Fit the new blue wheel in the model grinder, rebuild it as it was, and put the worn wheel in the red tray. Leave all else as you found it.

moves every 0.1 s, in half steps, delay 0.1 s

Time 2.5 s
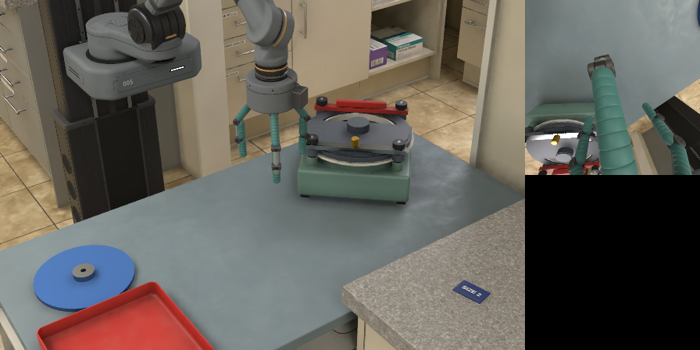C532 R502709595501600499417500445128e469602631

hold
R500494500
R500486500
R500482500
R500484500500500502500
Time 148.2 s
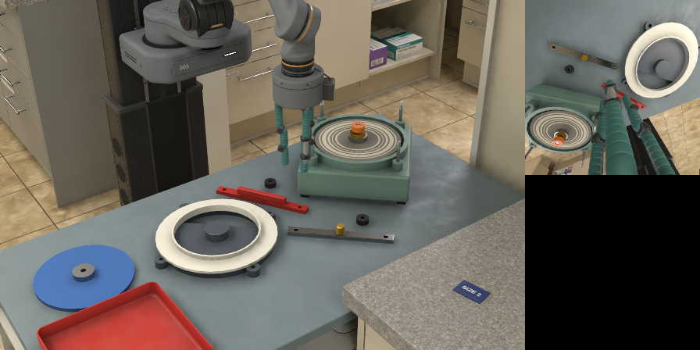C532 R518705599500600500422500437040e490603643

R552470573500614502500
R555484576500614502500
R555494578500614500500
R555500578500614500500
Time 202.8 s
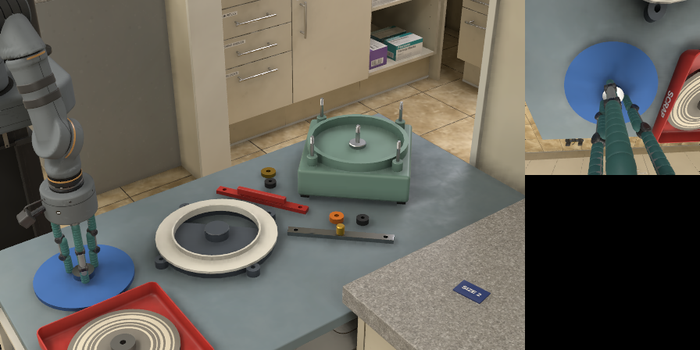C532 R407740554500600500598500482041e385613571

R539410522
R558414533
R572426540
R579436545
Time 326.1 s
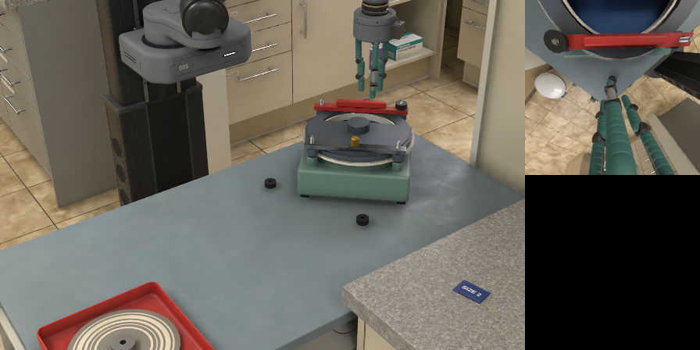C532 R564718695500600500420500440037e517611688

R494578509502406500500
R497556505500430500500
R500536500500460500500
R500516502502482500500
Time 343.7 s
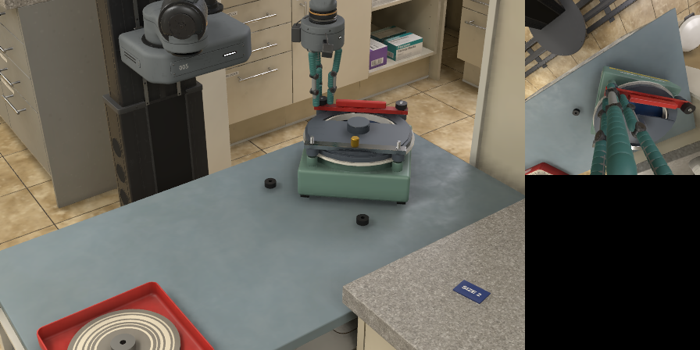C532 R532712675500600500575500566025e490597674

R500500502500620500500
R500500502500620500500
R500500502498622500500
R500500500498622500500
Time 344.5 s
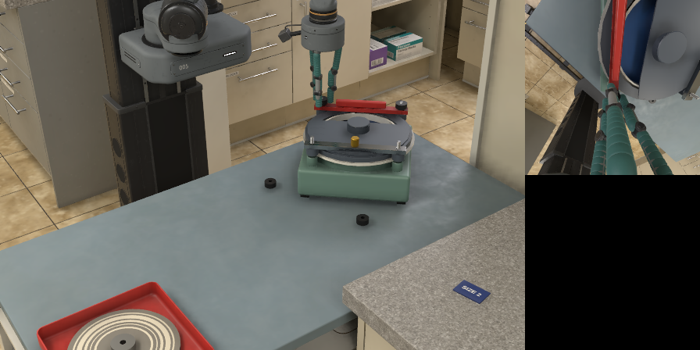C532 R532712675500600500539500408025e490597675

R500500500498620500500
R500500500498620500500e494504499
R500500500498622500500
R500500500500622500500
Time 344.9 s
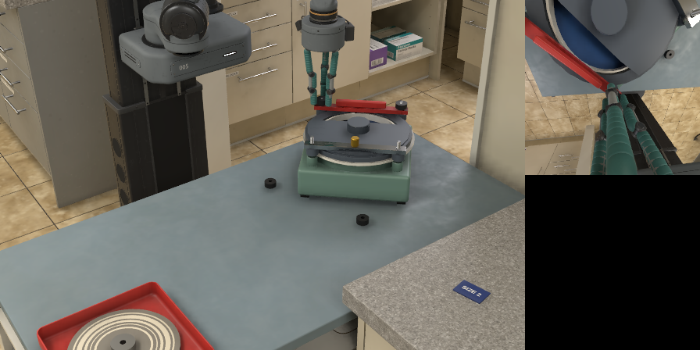C532 R532712675500600500463500407025e490597674

R498500500500622500500
R498500500498620500500
R498500500498620500500
R498500500498622500500
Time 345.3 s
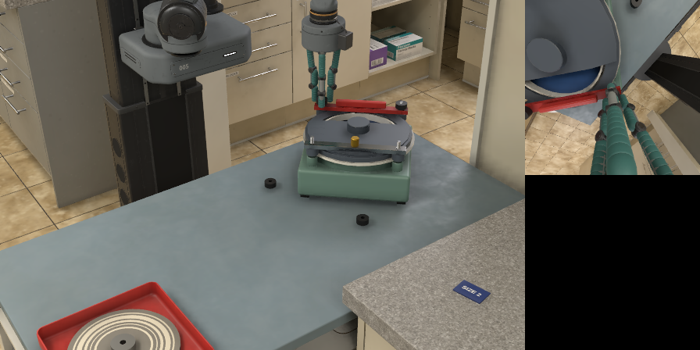C532 R532712675500600500402500482025e490597674

R498500500498622500500
R498500502498620500500
R498500502498612500510
R498500502498572500508
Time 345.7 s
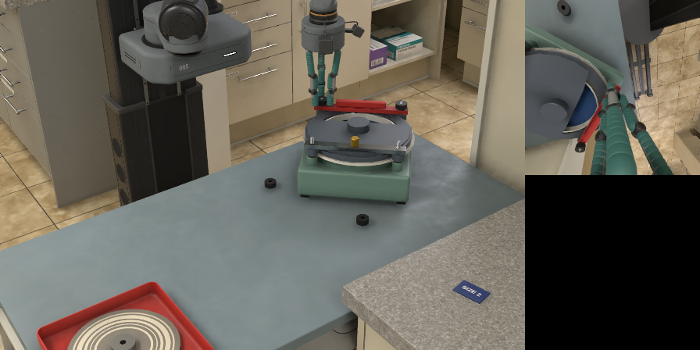C532 R532712675500600500418500557025e490597674

hold
R500500500500504500500
R502500498500492500500
R502500498500450500500
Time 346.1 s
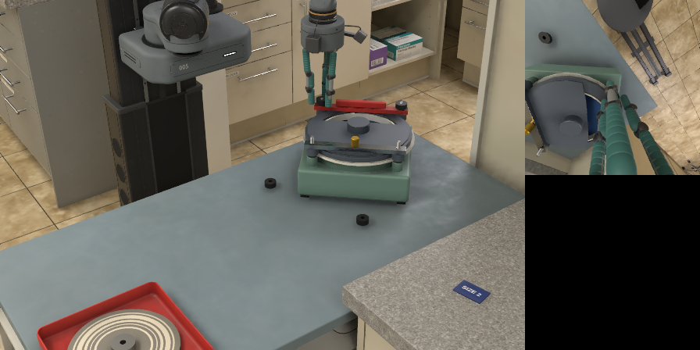C532 R532712675500600500439500580034e490597675

R500500500500404500500
R500500500500384500500
R500500500500380500500
R500500500502378502500
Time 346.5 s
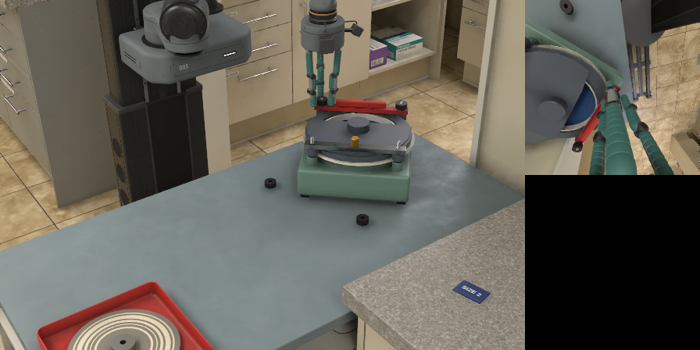C532 R532712675500600500403501523034e490597675

R500500500502378502500
R500500500500380500500
R500500500500380500500
R500500500500380500500
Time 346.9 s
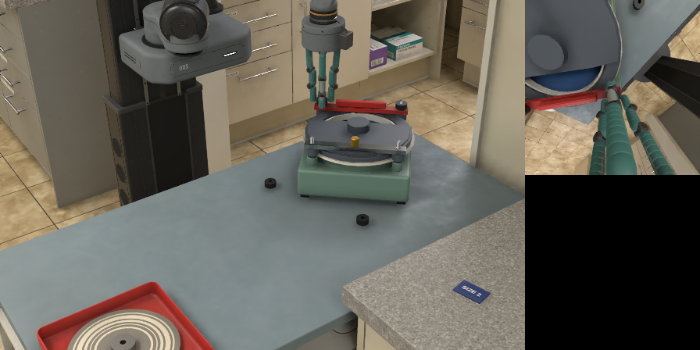C532 R532712675500600500421500438034e490597675

R500500500502378500500
R500500500502378502500
R500500500500380502500
R500500500500380500500
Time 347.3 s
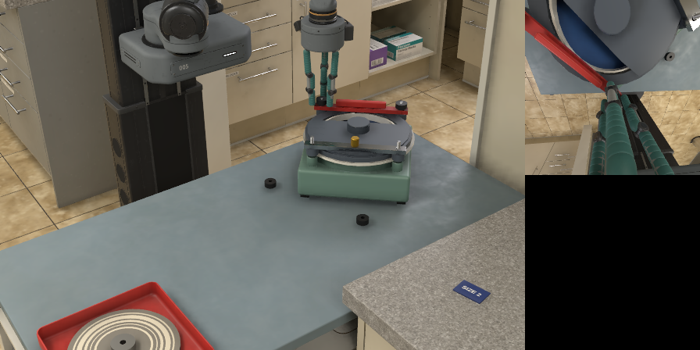C532 R532712675500600500488500401034e490597675

R500500500500380500500
R500500500502380500500
R500500500502378500500
R500500500500378500500
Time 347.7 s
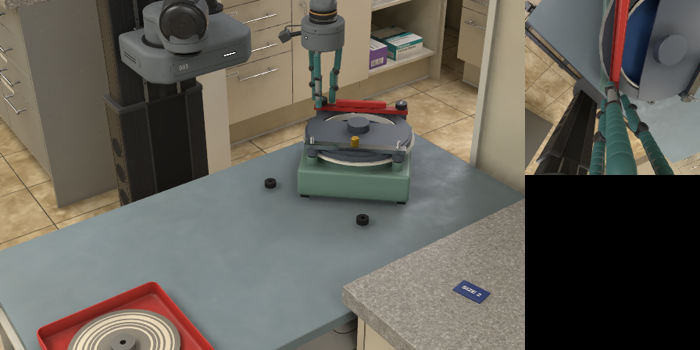C532 R532712675500600500577500437034e490597674

R500500500500380500500
R500500500500380500500
R500500500500380500500
R500500500500378500500
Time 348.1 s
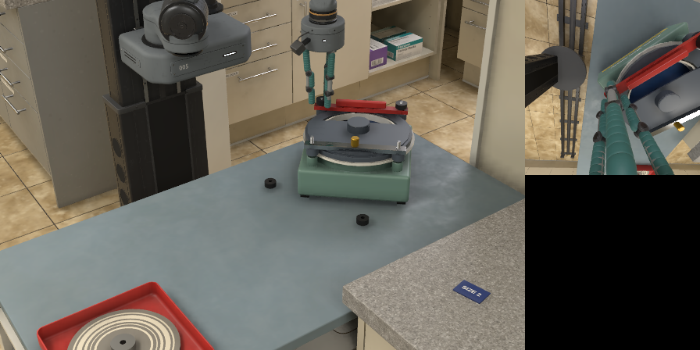C532 R532712675501600500599499510034e490597674

R500500500500386500485
R500500500500428500500
hold
hold
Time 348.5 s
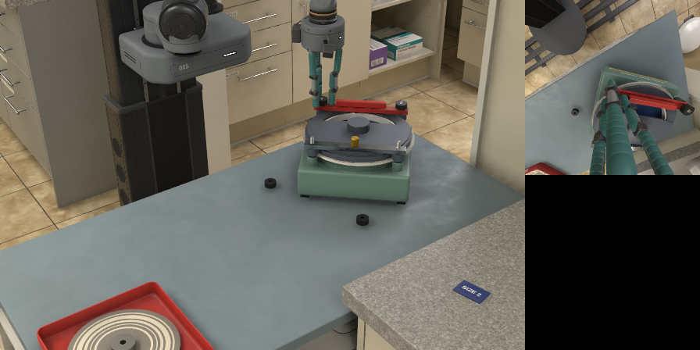C532 R532712675500600500564500577027e490597674

hold
hold
hold
hold
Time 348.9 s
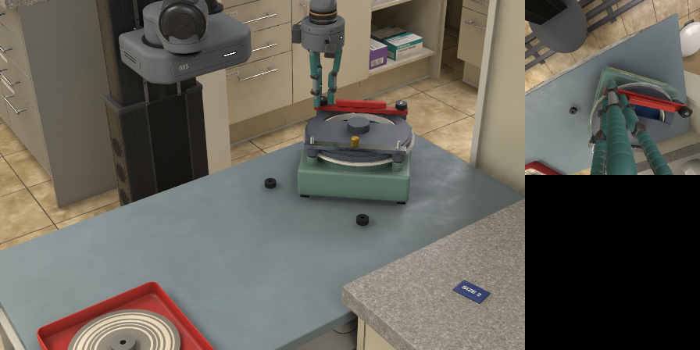C532 R532712675500600500565500576025e490597674

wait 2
R500500502500548500500
R500500502500596500500e498504498
R500500502500614500500
R500500502500616500500
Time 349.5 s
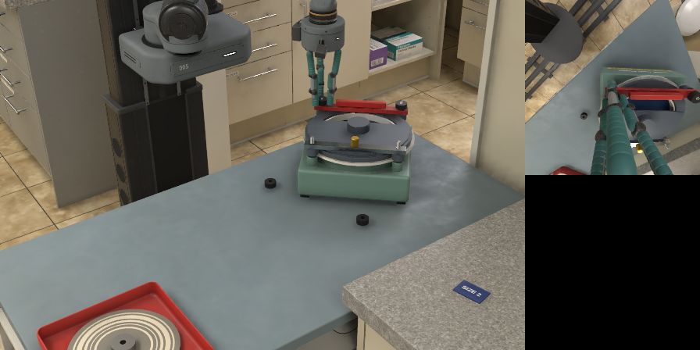C532 R532712675500600500586500550025e490597674

R500500502498618500500
R500500502498618500500
R500500502500616500500
R500500502500616500500
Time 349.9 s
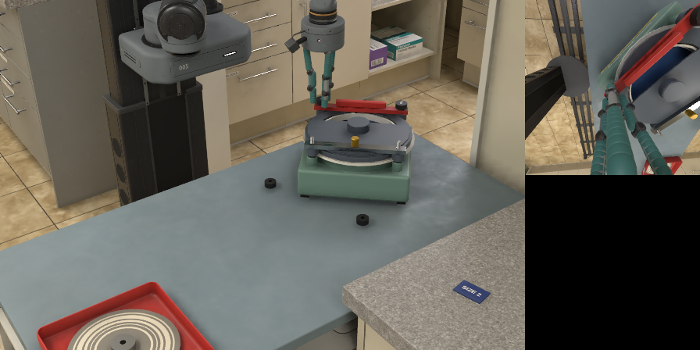C532 R532712675500600500590500457025e490597674

R500500502500616500500
R500500502500618500500
R500500502498618500500
R500500502498616500500
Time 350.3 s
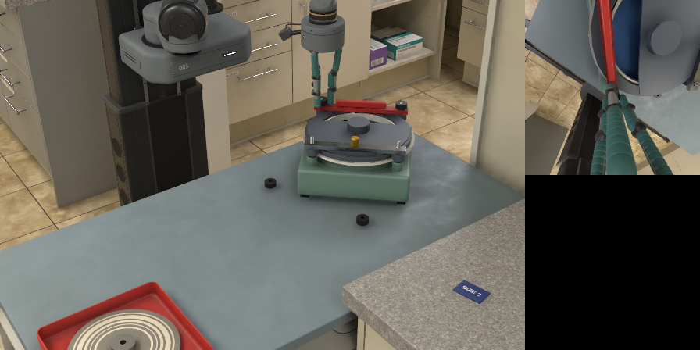C532 R532712675500600500536500407025e490597674

R500500502500616500500
R500500500500616500500e495504497
R500500500500616500500
R500500500500616500500
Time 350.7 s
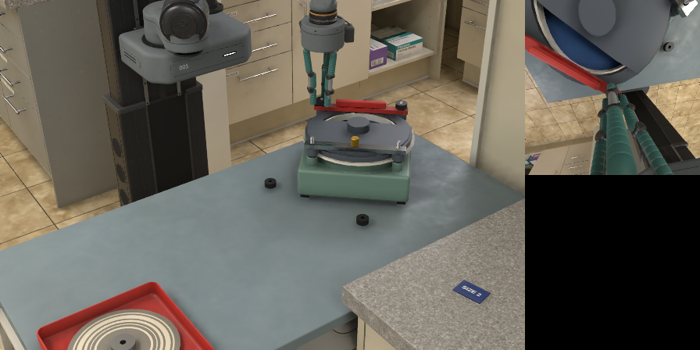C532 R532712675500600500453500412025e490597674

R500500500498616500500
R500500500498616500500
R500498500498616500500
R500498500498616500500
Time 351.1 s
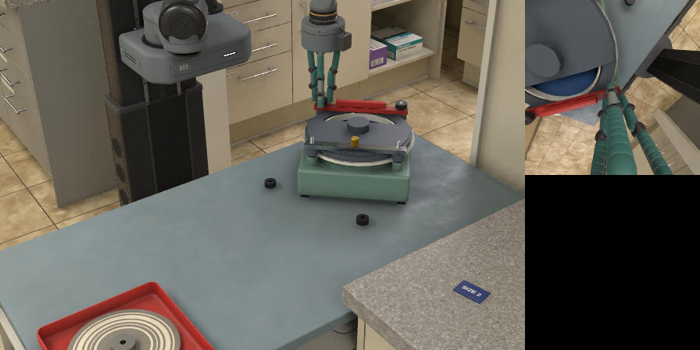C532 R532712675500600500401500488025e490597674

R500498500498618500500
R500498500498610500500
R500498500498570500500
hold
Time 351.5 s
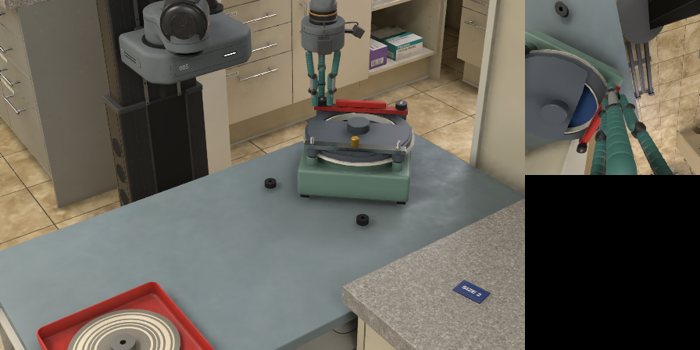C532 R532712675500600500422500562025e491597675

hold
R498498500500504500500
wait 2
R498498500500502500510
R498498500500502500509
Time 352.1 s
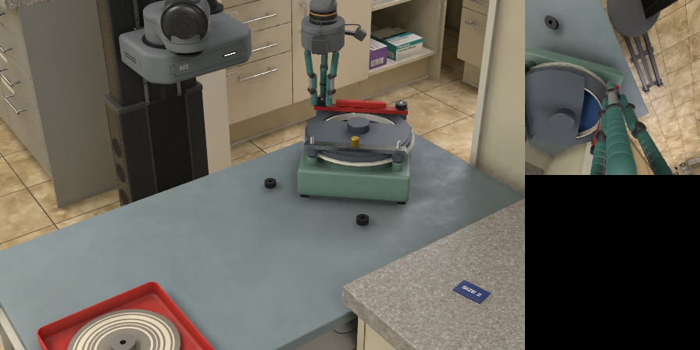C532 R532712675500600500425500566025e491597675

hold
hold
hold
hold
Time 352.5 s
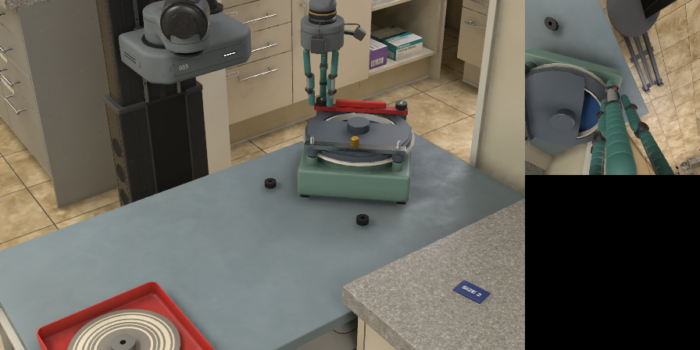C532 R532712675500600500426500567034e490597675

hold
R500476500500468500500
R497452495500434500500
R478444472500422500500
R456450446500422502503
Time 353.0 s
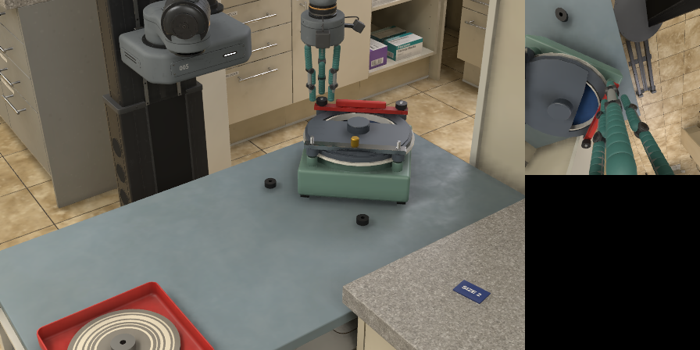C532 R532707675501600500412501548034e487595675

R441470424500422502500
R435490413500420500500
R431500412500420502500
R431502414500420502500
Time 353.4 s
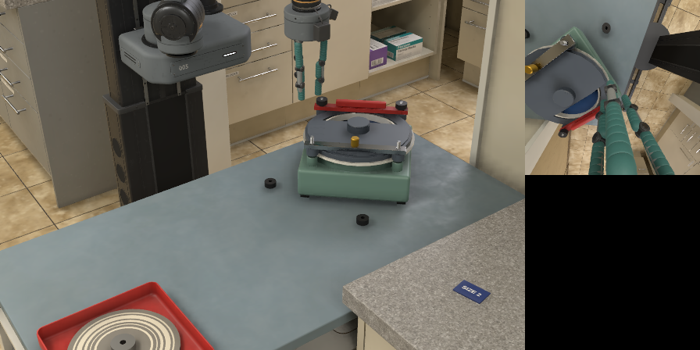C532 R519700658501600500401501484037e471591667

R431508416500420502500
R434518418500422500500
R447546431500422500500
R461576451500420500500
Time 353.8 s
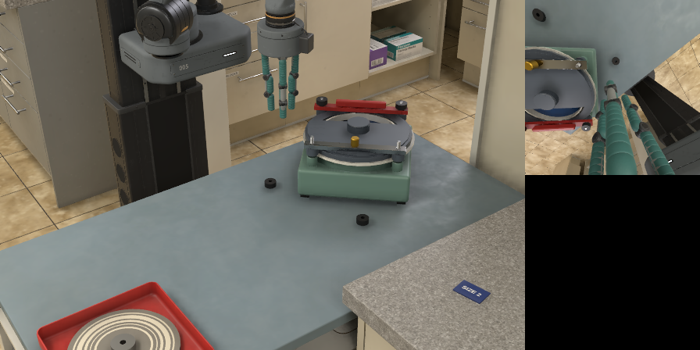C532 R504703640501600500426501432037e464592659

R478598472498420500500
R491604488498420500500e547550462
R497600496500420500500
R498588498500424498500
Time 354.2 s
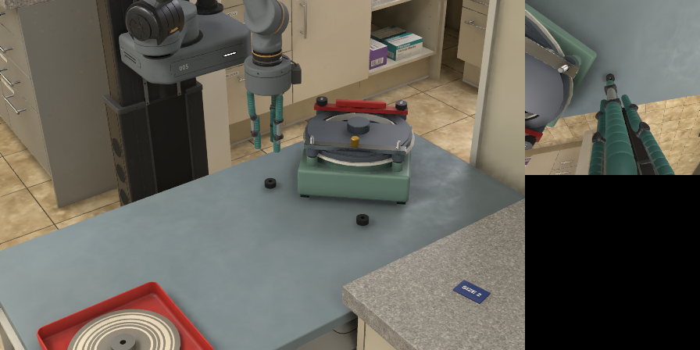C532 R500724634500600500477500403037e474603649

R500564500500444498500
R500542502500466498500
R500520500
R500506500498496500500
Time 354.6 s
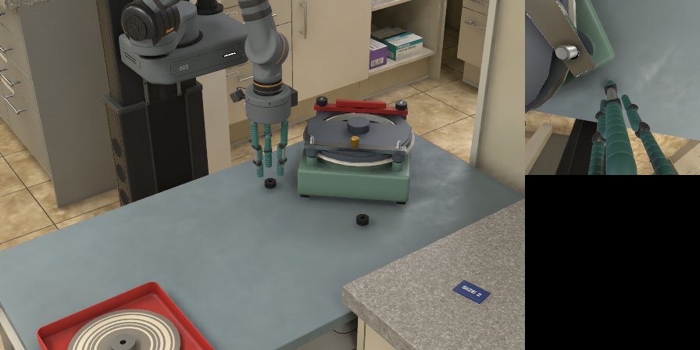C532 R500737634500600500513500401037e479610646

hold
R500500500500500500500
hold
hold
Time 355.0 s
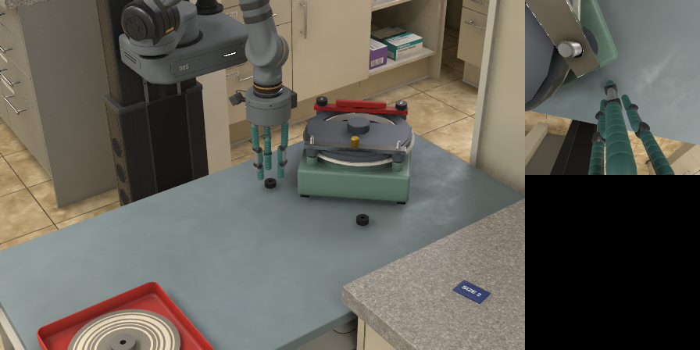C532 R500737634500600500514500401037e480610646

hold
hold
R502512502
R502526502
